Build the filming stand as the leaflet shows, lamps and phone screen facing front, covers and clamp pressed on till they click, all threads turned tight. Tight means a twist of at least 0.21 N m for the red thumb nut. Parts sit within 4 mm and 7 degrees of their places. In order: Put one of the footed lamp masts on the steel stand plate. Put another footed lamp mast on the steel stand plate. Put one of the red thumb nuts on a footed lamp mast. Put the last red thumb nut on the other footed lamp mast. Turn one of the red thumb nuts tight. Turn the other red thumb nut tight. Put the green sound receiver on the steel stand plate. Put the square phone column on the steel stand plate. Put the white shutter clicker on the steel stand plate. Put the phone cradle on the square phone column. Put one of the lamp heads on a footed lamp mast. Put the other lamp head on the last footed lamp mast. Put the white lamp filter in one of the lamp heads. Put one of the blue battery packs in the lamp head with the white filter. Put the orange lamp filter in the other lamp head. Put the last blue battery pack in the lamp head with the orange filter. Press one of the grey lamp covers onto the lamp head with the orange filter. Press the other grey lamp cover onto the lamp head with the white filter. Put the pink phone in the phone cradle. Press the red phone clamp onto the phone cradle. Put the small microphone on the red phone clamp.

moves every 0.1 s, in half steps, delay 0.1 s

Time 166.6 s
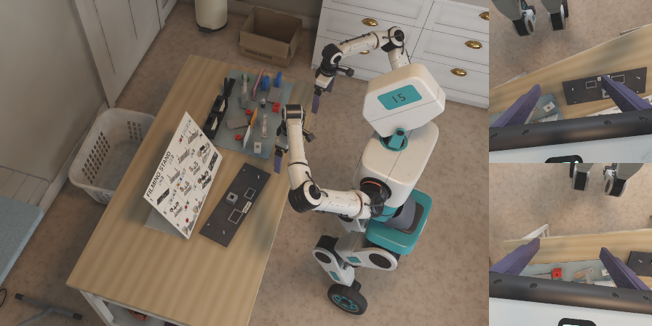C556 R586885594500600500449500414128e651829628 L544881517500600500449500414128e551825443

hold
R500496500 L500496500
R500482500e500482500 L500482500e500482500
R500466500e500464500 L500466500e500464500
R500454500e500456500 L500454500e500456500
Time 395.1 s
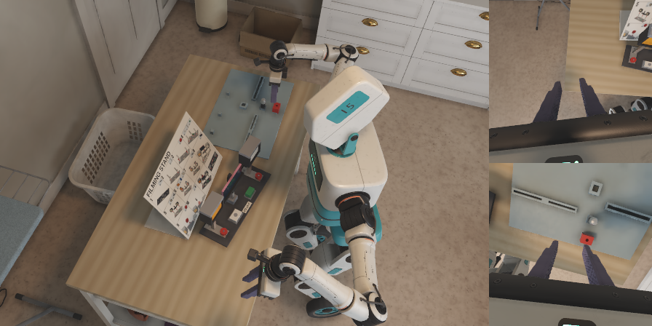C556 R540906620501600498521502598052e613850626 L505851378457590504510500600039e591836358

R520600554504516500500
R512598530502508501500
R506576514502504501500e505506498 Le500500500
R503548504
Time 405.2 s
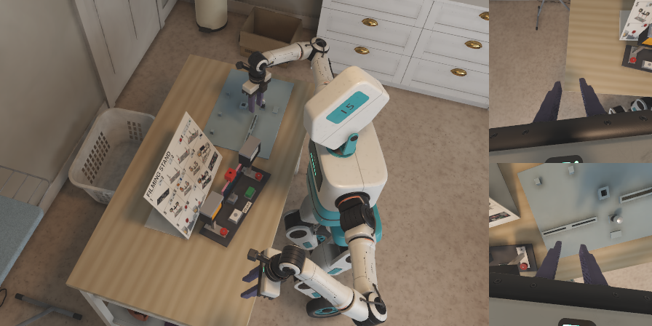C556 R518898600500600499567501574039e584850632 L505851378457590504510500600039e591836358

R530534620503508499500
R530536620503510499500
R525554604502508501500e555512492
R518578580502506501500e542512492
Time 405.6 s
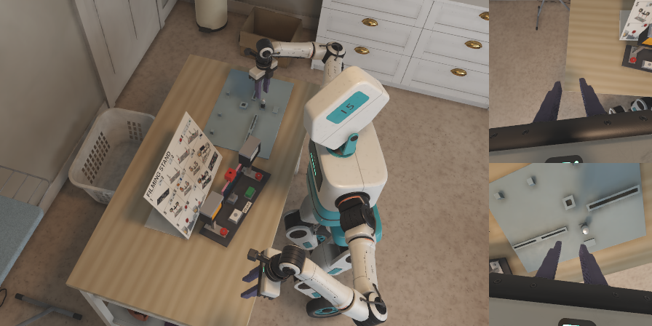C556 R525908625500600499572501570039e599854630 L505851378457590504510500599039e591836358

R511578550e525506494
R503564521e510500498
R498538504
R498514499
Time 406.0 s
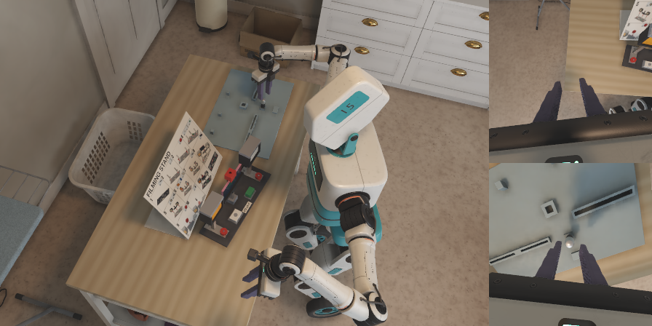C556 R527921632500600500573500569039e602854630 L505851378457590504510500600039e591836358

hold
hold
R496518498502502501500
R495538496
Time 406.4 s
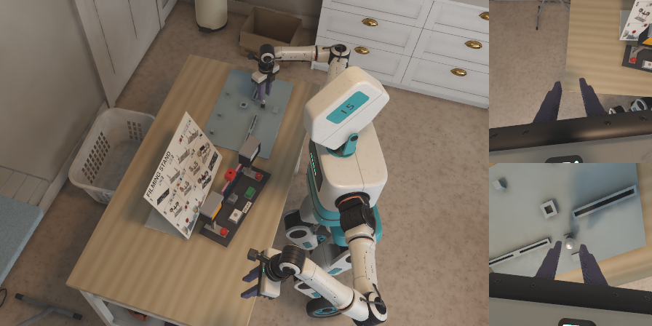C556 R527923632500600500573500568039e602854630 L505851378457590504510500600039e591836358

R499546497
R500540500500500500462
R500524500
hold
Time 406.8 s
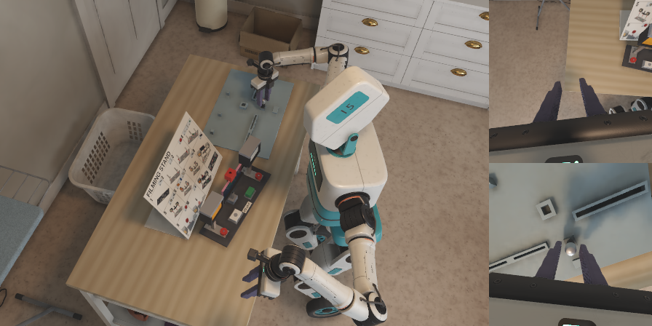C556 R527931631500600501573500568039e601854630 L505851378457590504510500600039e591836358

hold
hold
hold
R500496500
R500478500e505510498
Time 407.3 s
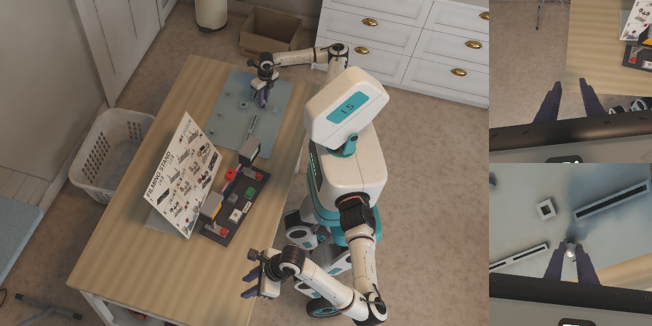C556 R527931631500600501573500568023e601854630 L505851378457590504510500600039e591836358

R499458497
R492440485500498500500
R482430469500494500500
R466440439498486499500
